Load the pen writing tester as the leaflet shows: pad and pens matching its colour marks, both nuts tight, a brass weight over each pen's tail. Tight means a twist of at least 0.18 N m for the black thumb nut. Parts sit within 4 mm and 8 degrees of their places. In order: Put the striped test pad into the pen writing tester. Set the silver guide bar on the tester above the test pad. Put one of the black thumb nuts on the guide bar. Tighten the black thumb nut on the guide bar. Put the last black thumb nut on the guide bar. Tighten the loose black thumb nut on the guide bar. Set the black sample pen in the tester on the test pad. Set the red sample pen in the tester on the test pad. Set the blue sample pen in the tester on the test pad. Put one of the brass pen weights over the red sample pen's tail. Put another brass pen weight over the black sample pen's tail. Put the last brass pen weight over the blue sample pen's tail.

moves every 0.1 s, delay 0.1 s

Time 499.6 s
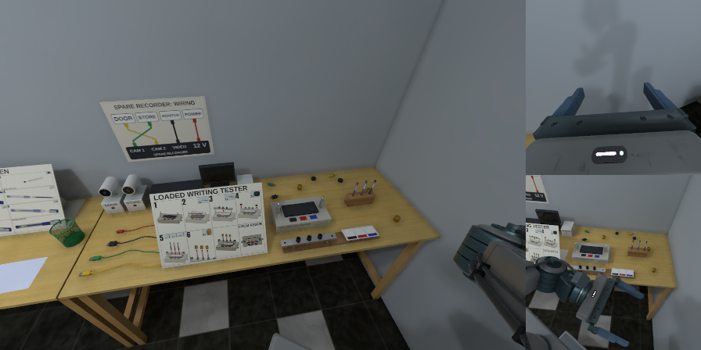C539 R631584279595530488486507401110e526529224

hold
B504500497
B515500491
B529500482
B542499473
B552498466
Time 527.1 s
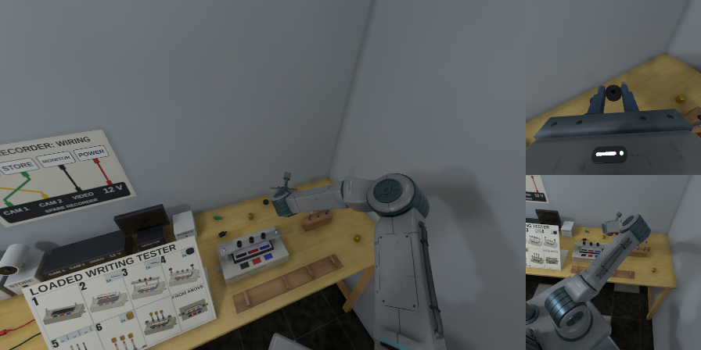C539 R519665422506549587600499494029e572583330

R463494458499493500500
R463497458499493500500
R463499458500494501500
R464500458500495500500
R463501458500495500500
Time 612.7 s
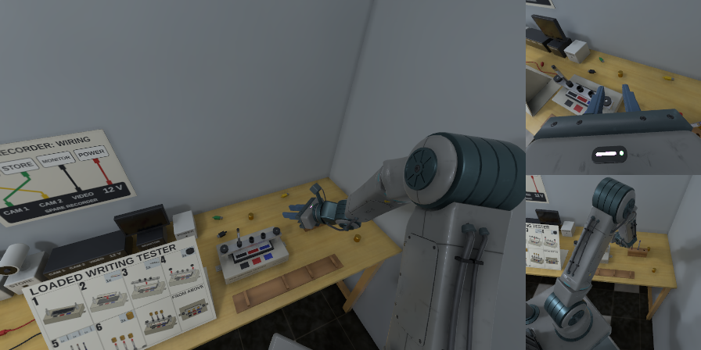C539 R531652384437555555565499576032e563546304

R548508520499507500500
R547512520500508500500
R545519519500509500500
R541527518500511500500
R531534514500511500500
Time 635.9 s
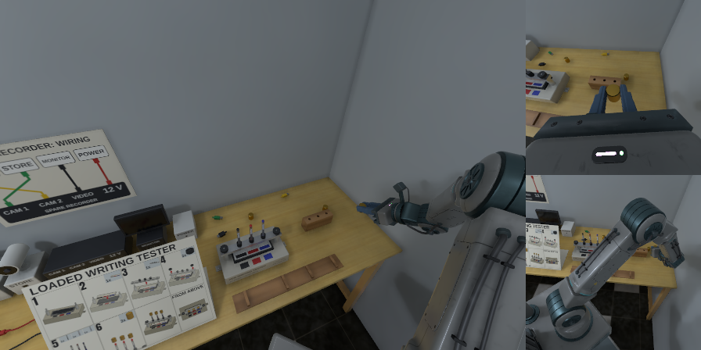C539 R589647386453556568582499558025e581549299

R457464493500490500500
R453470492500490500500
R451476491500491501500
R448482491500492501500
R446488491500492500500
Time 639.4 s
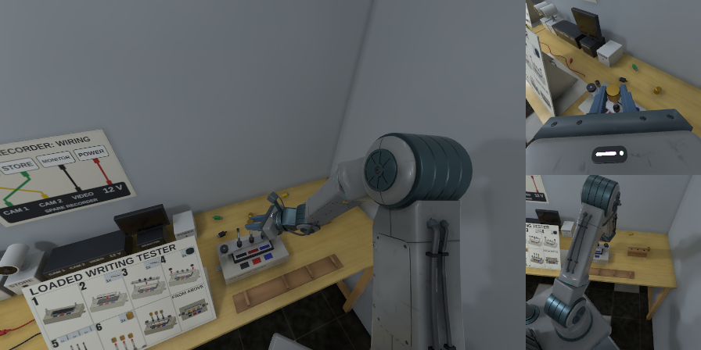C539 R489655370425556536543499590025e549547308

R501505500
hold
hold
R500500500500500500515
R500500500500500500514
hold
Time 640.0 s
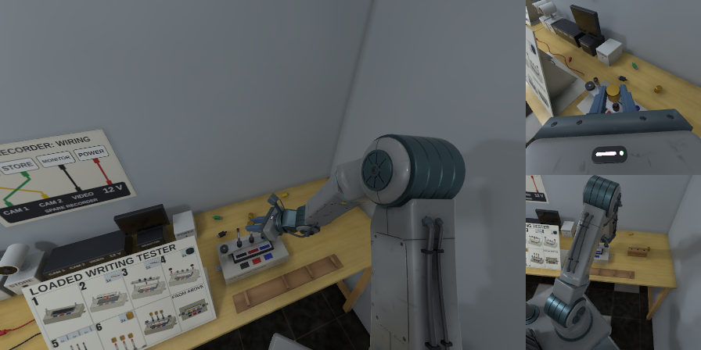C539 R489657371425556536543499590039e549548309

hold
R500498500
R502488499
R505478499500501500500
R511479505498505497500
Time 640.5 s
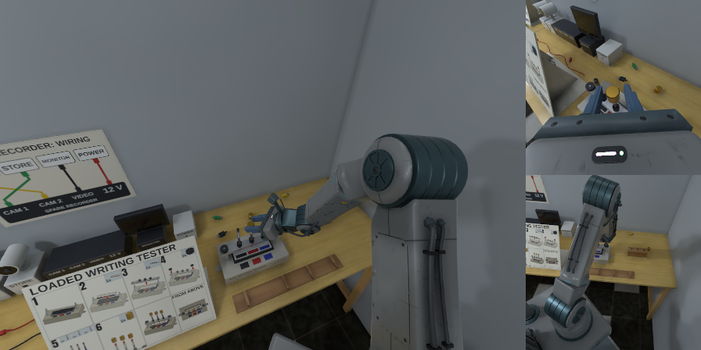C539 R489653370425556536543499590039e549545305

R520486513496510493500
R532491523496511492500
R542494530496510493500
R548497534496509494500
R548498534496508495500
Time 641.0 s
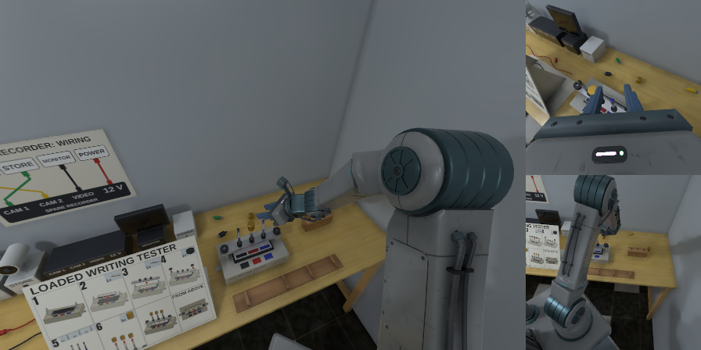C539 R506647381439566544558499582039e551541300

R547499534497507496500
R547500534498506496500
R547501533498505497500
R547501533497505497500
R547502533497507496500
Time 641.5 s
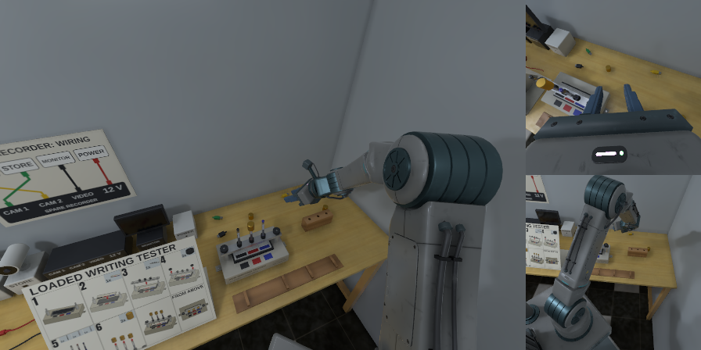C539 R535647401450573546567499574039e555547307

R546504533496508496500
R546508533496508495500
R547512532495509495500
R546518531495510495500
R544523530494511495500
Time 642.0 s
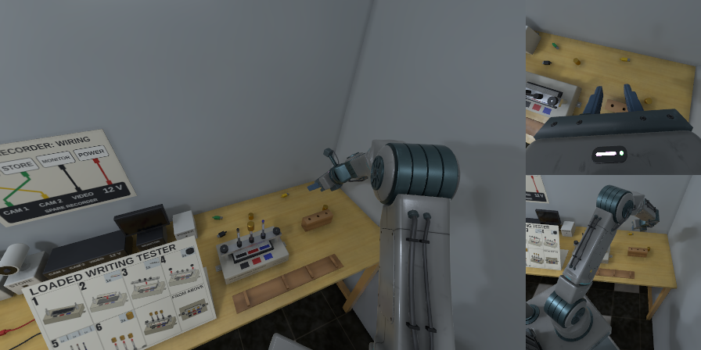C539 R560652418464581546578499562039e557560319

R540531527493512495500
R536538524493512494500
R530545519493512495500
R524550514493512495500
R516552508493512496500
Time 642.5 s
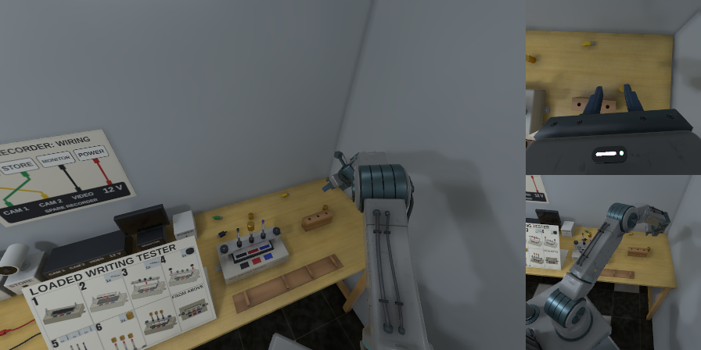C539 R578670429480589541589499546039e558583333

R509550505494510497500
R504541503496507497500
R500530502
R499515501
R501504500500501500500
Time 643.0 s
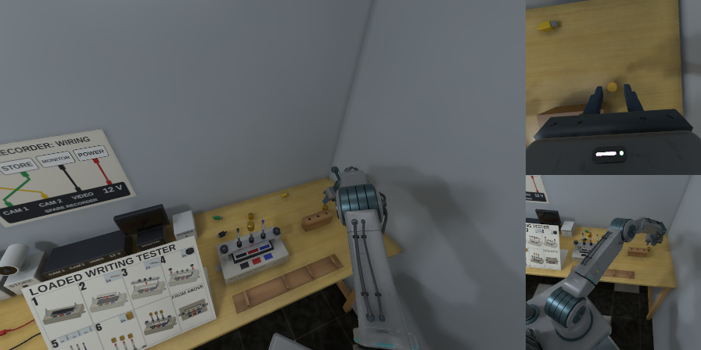C539 R581692431489593535594498534039e557598338

hold
hold
R498509500500500500508
R496517501
R496519502
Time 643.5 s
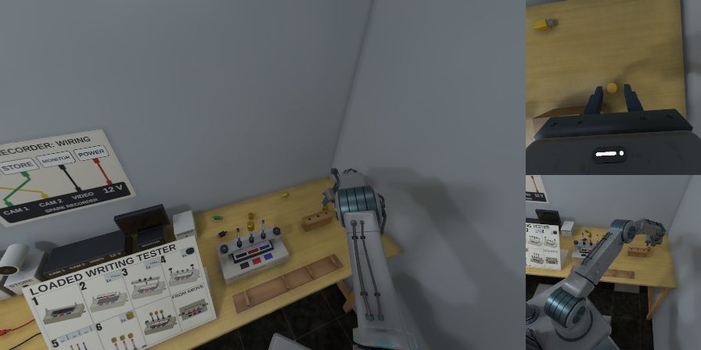C539 R581695432489593535594498534047e556601339

R498516502
R500515501
R500514501
R499509501
hold
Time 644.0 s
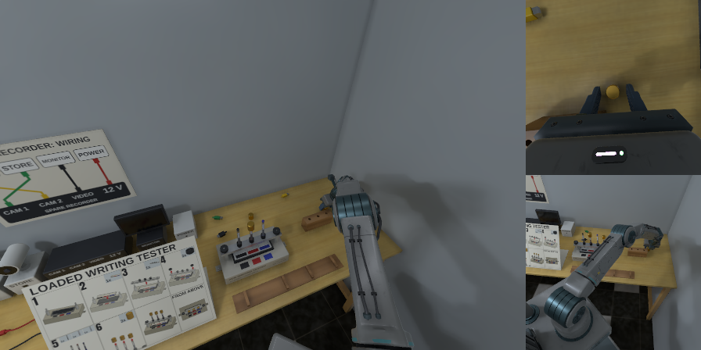C539 R580703432489593535594498534047e557607340

hold
hold
R500499500500499500472
hold
hold
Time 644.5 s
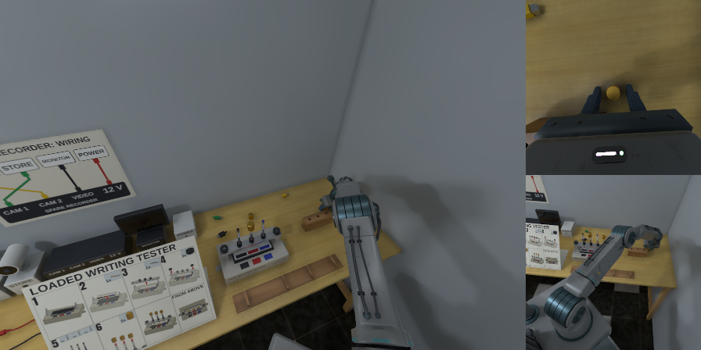C539 R580703432489593535594498535025e557607340

hold
R500498500
R499487500500499500500
R499473500500497500490e495483498
R498460499500495500500
R496452498500492500500
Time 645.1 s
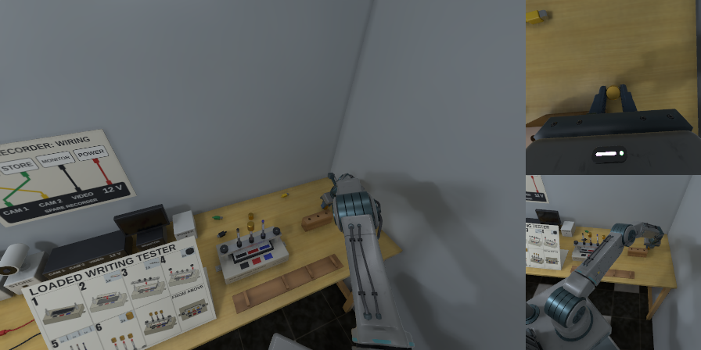C539 R579693432487593535592498538024e556601339

R494448495500490500500
R492448493500490500500
R488449490500489501500
R483451488500488501500
R478454484500488500500
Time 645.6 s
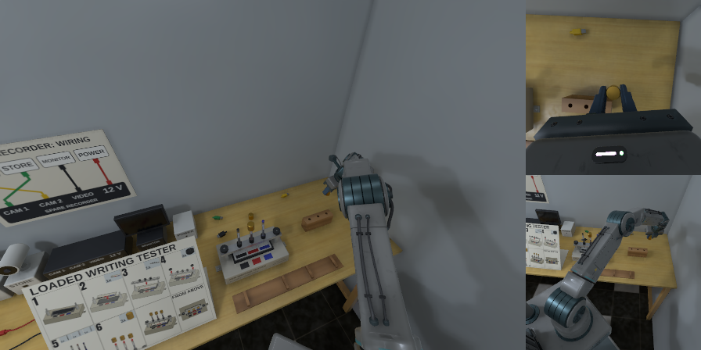C539 R573666428480593532583498556024e554581333

R474457481499488500500
R469461478499487500500
R465467475500487500500
R462473472500488500500
R460478470499488500500
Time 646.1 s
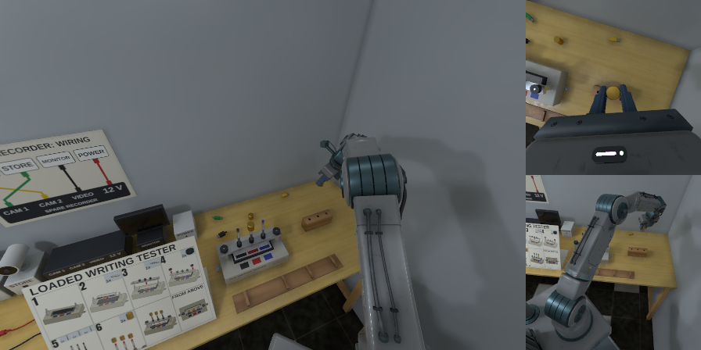C539 R558647417474593527569498572024e546561321

R460484469499489500500
R459489468499489500500
R458493468500490500500
R457496468500491500500
R457498468499492500500e482483478
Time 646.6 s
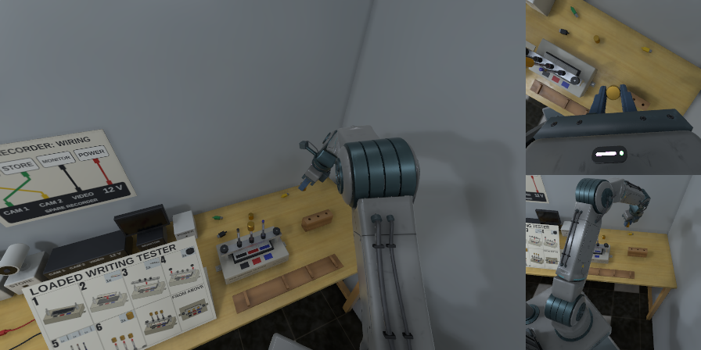C539 R535641401470593521554498584024e538548309

R457499468499494500500
R457500468500495500500
R458501467500494500500
R458501467500493500500
R458502468499493500500
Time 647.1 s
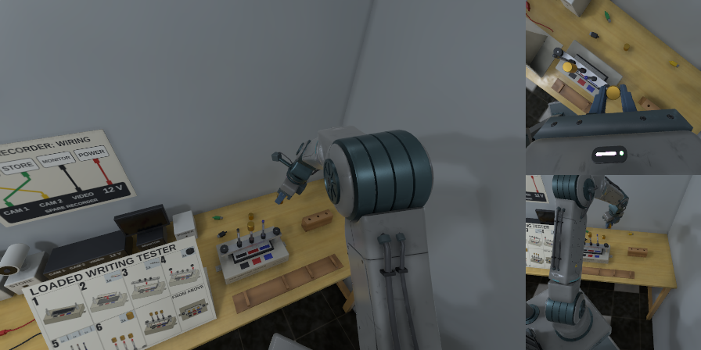C539 R511641384467593517543499590024e530541297

R458503468499492500500
R459504468500490500500
R463506471500488500500
R469509475500487500500
R481513486500490501500
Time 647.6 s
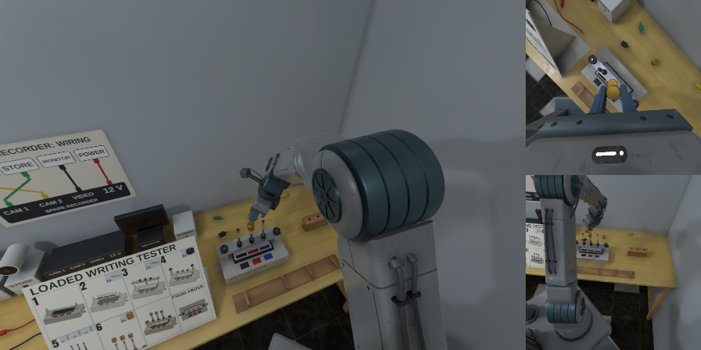C539 R489644367465593510525499597024e525538291

R494515495500494501500
R500510499
hold
hold
hold
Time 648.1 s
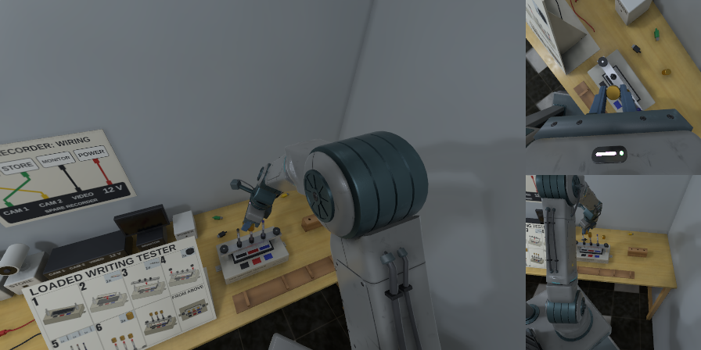C539 R486649365464593508518499598024e524540293

R493500501
R486501502
R483502502
R485502502
R490502501500500500500
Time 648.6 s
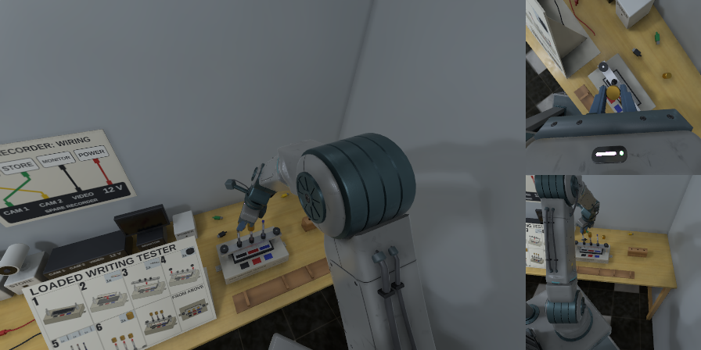C539 R480649366464593507518499598024e521541294

R495505500
R498506500
R500506500
R501506500
R501506500
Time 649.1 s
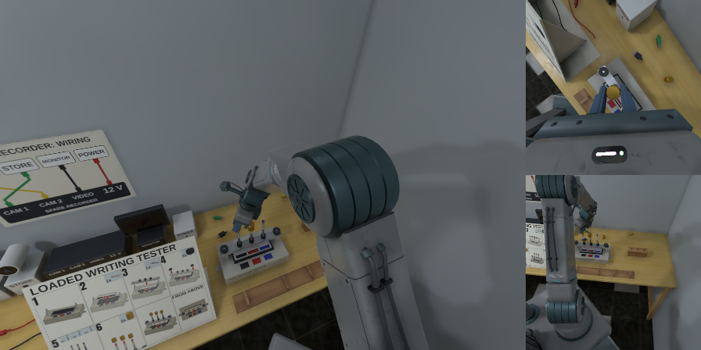C539 R478652366464593507518499598024e520543296

R501507500
R500508500
R500508501
R500508501
hold
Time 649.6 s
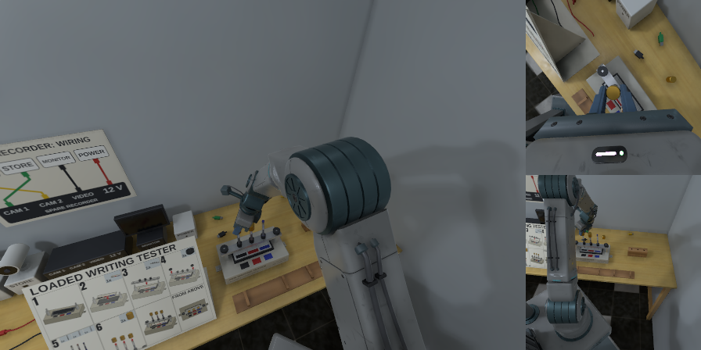C539 R478657366464593507518499598024e519545299

R500501499
hold
hold
R500501500499500500514
hold
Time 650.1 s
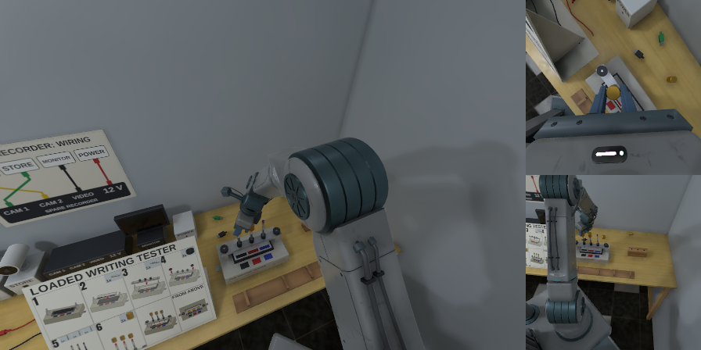C539 R478657366464593507518499598038e519545299

hold
hold
R500498500
R502489500
R504479501
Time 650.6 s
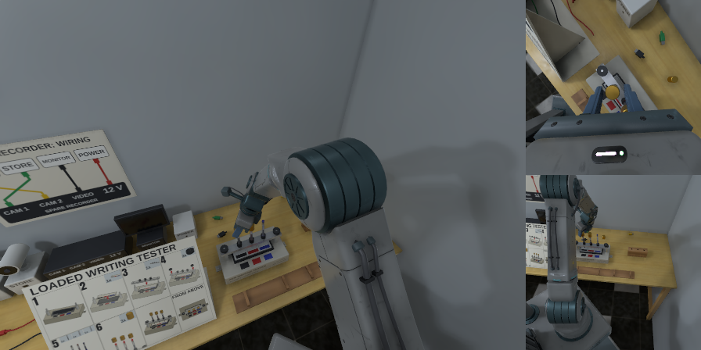C539 R478657366464593507518500598038e520544298

R505475510502500505500
R505478523502500509500
R509485538502500510500
R511491547501500510500
R512496551501500509500
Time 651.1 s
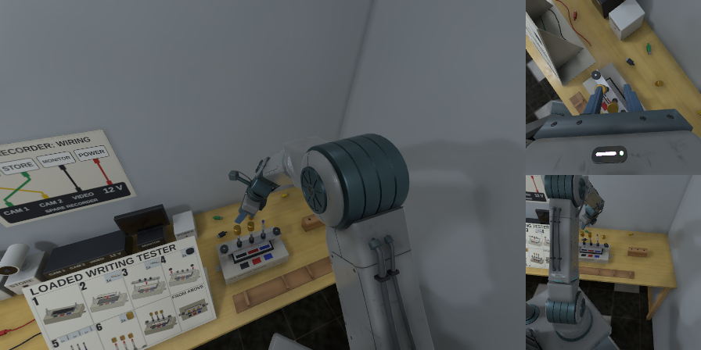C539 R483646381452587509518499598038e527546304

R513499552501500508500
R513504551502500510500e512532535
R511511549503500513500
R510522543503500514500
R508531537503501514500
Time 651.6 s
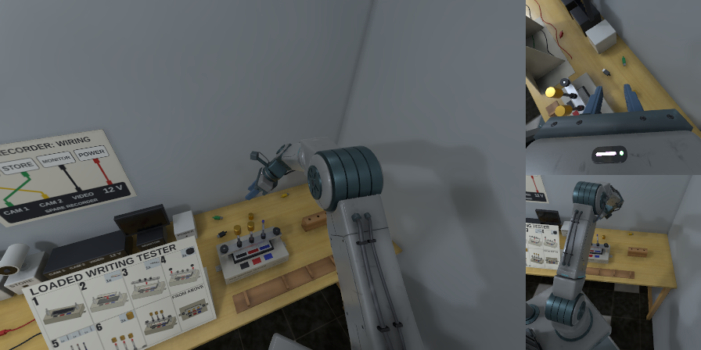C539 R489649405437577511517499599038e535565323

R506540529502501513500
R503545521502500512500
R502549515502500511500
R501550510502501510500
R500548506502501509500
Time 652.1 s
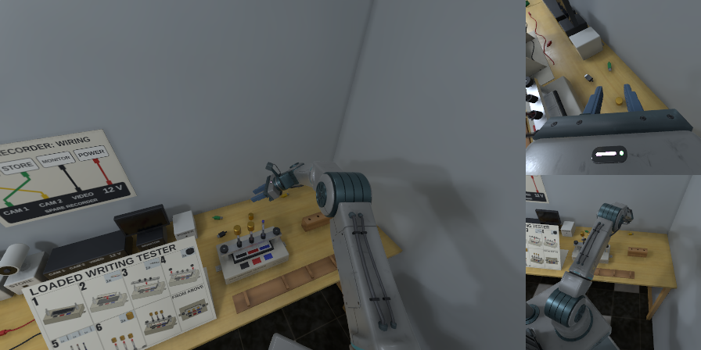C539 R491673418422561513517500599038e545592337

R499545503502501508500
R497536501501501505500
R496525500
R497512500501500501500
R499504500
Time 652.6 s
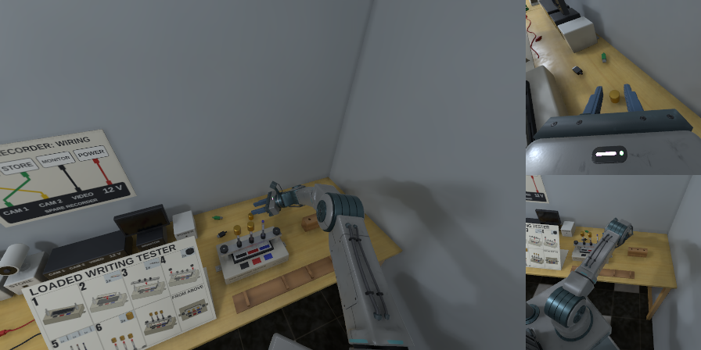C539 R490692419417553515517499598038e548608341

hold
R501500500
R500502500500500500508
R495509501
R490515501
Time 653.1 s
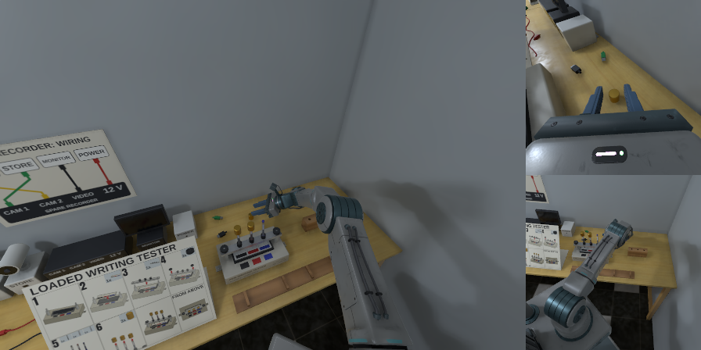C539 R489694420416553515517499598046e547610341

R490518501
R494516500
R496515500
R497514501
R498509500
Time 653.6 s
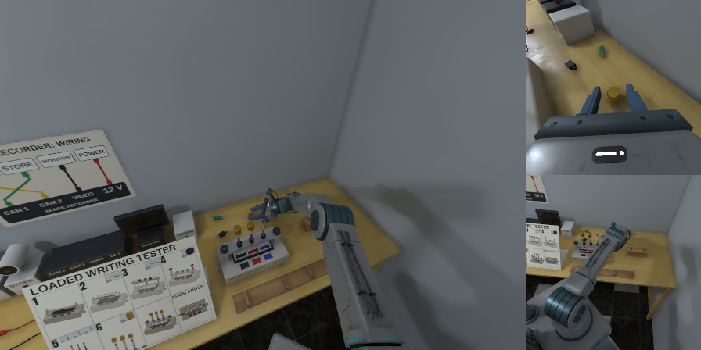C539 R486702420416553515517499599046e545619341

R500503500
hold
hold
R500500500499500500472
hold
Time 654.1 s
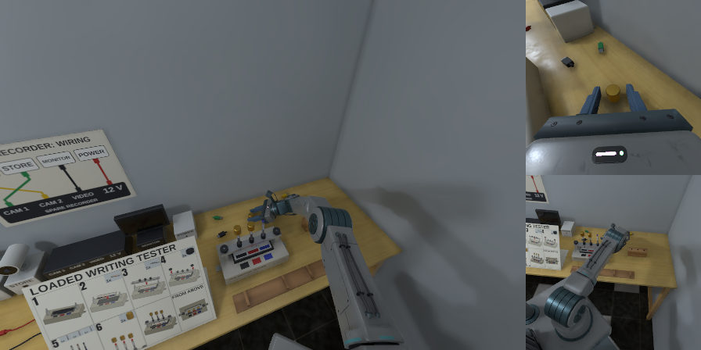C539 R485704420416553515517500598032e544620341

hold
hold
R500498500
R500487500
R500474500501501500490
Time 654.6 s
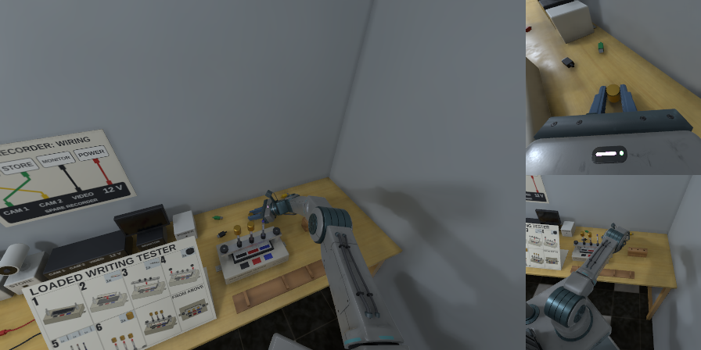C539 R485702420416553515517500598025e545618341

R501460500501502500500
R501452499500502500500e500454495
R500448498499502500500
R499448497500502500500
R501448497500502500500
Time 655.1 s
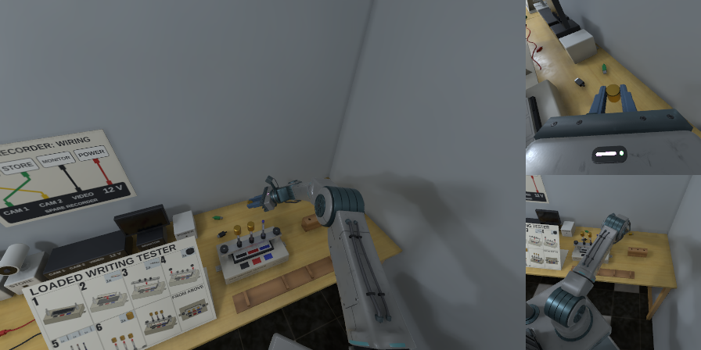C539 R486674419417553520522499597024e546594338

R502448496500502500500
R502449493500503500500
R503450490500503500500
R505450487500503500500
R506451484500504500500
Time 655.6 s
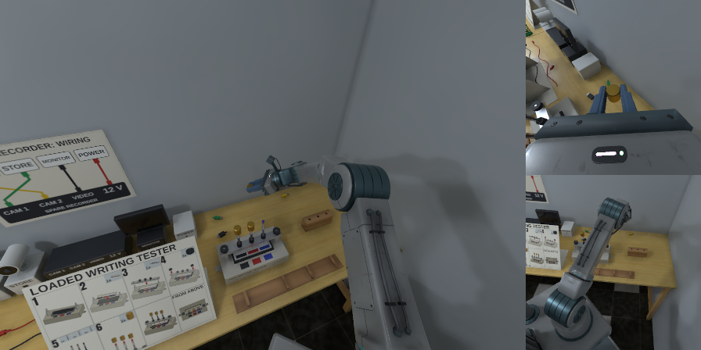C539 R487649415418553524528499596024e547571328

R507455477500504500500
R509461470499504500500
R512473462500505500500
R515485456500505500500e506464462
R516494453500504500500e505470465
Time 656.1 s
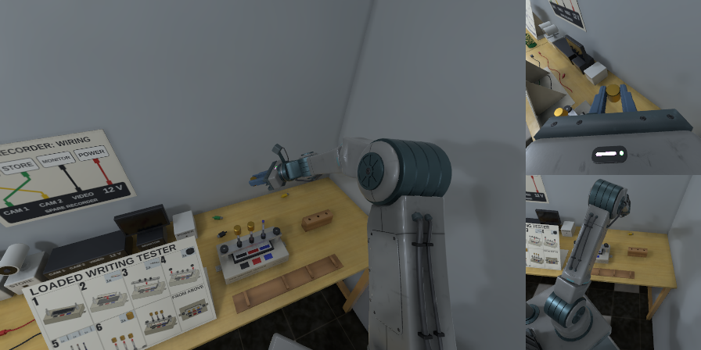C539 R494630395421552533538499593024e550548309

R515501453500502500500
R514507454500502500500
R514511459499503500500
R509516474499503500500
R503519490
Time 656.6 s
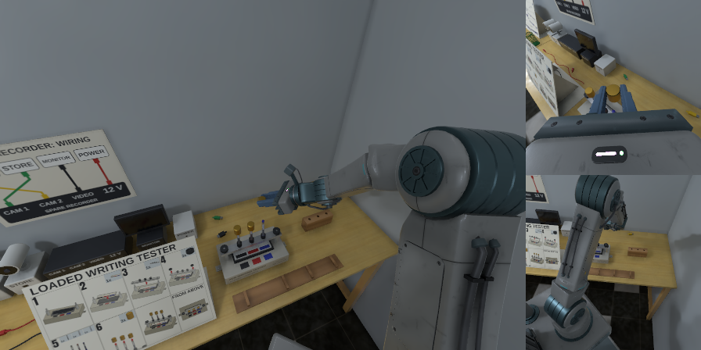C539 R500636375423553537543499590024e553539296

R501514499
hold
hold
hold
R499511500
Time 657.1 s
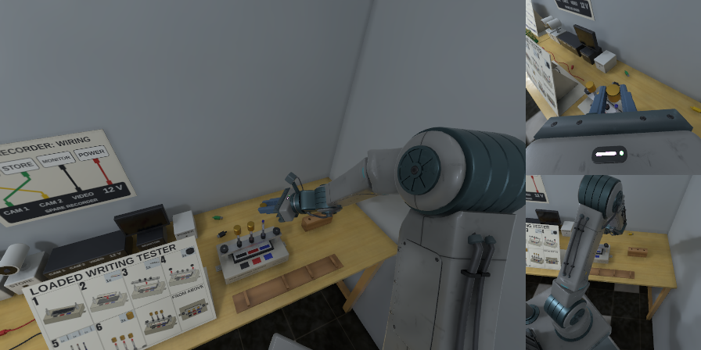C539 R500639375423553537543499590024e554540298

R499522500501500501500
R500525501
R500522501
R500516500
R500511500
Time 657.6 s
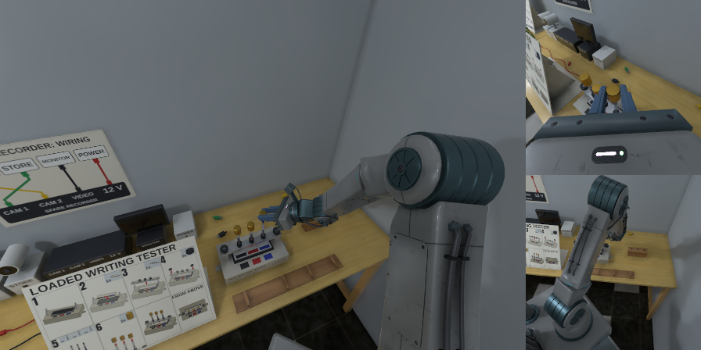C539 R500650375423552537542499591024e556546306

R501508500
R500506500
R500507499
R501508499
R501509499
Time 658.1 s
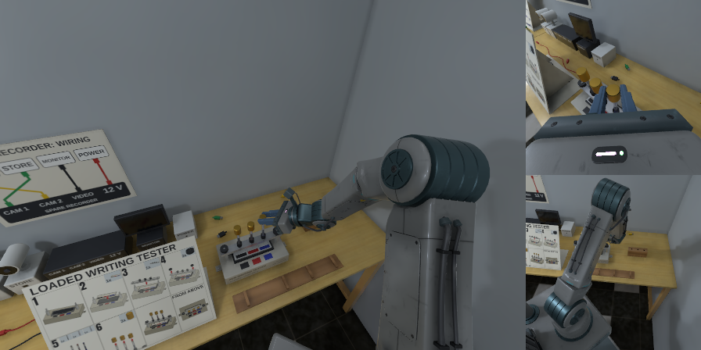C539 R500655375423552537542499591024e557549309

R501508499
R500505499
hold
hold
R500500500500500500515
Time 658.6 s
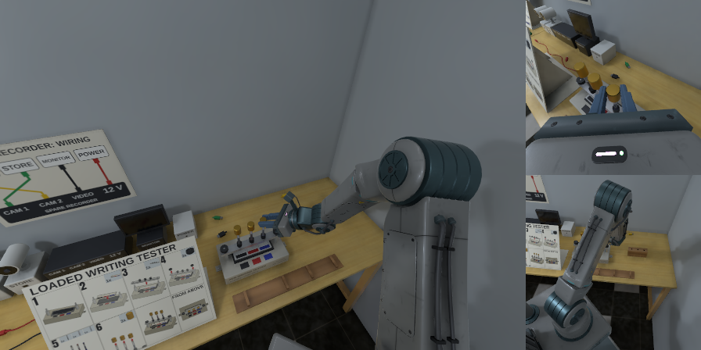C539 R500657375423552537542499591024e557550311

R500500500500500500514
hold
hold
R501498500
R503488499
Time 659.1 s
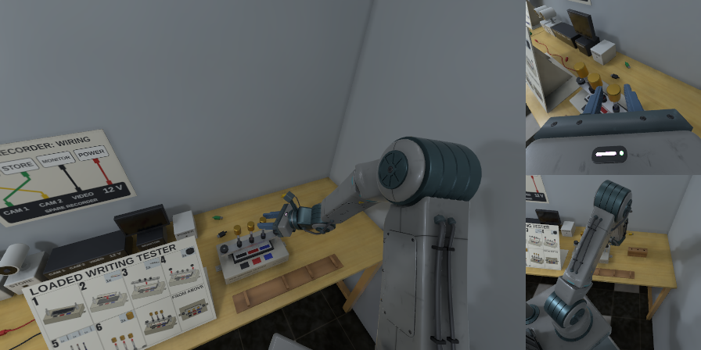C539 R500656375423552537542499591038e557550310

R506478497
R516475491
R525477488
R526481488500500500500
R521486491
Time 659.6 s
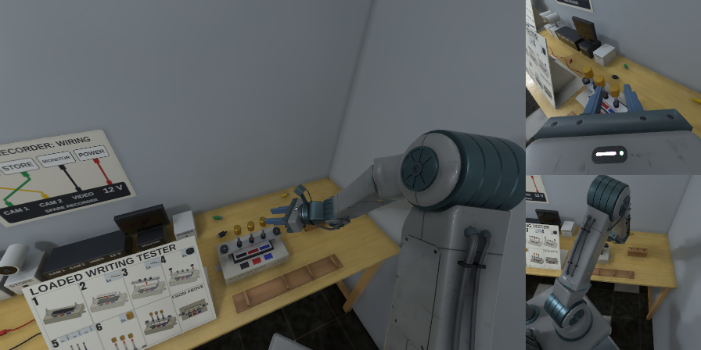C539 R509645370423552537543499590038e559541299

R511492495
hold
hold
hold
hold
hold
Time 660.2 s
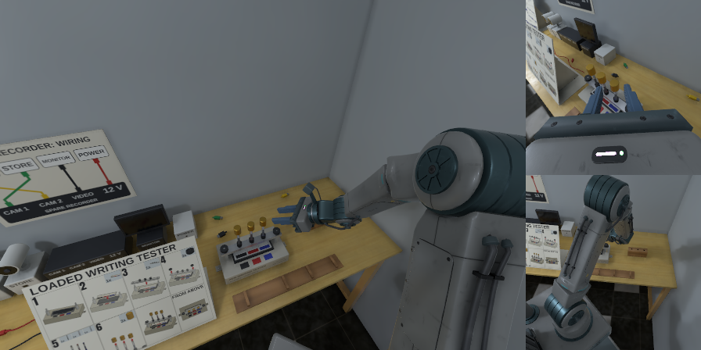C539 R512643369423552537543499590038e559540297

hold
hold
R501500500
hold
hold
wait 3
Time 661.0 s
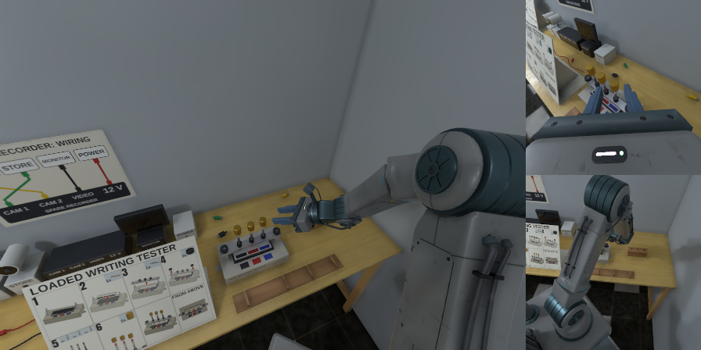C539 R512643369423552537543499590038e559540297

hold
hold
hold
hold
hold
